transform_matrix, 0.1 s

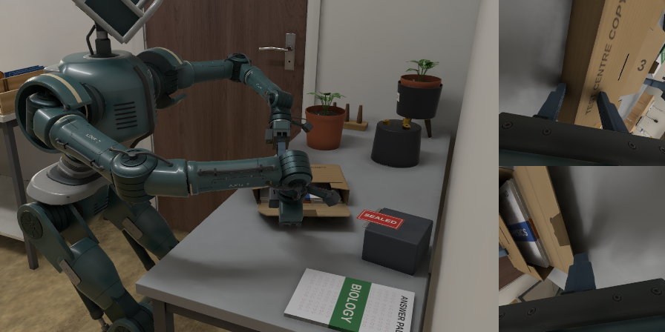R 565 -74 41, -23 52 -82, 32 -75 -57, 0. L 450 204 43, 26 -59 -76, 29 -71 65, 51. Base. Camera 874 -1001 569, -37 85 -38, 92 40 1
right matrix: 0.919 0.321 -0.230 0.565 0.395 -0.754 0.524 -0.074 -0.005 -0.572 -0.820 0.041; gripper: 0.000
left matrix: 0.919 0.291 0.264 0.450 0.393 -0.705 -0.590 0.204 0.015 0.646 -0.763 0.043; gripper: 0.051
base: 0.000 0.000 0.000

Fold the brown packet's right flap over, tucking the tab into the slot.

right matrix: 0.918 0.277 -0.283 0.563 0.396 -0.653 0.646 -0.067 -0.006 -0.705 -0.709 0.045
left matrix: 0.920 0.291 0.263 0.450 0.392 -0.705 -0.591 0.202 0.013 0.647 -0.762 0.041; gripper: 0.050
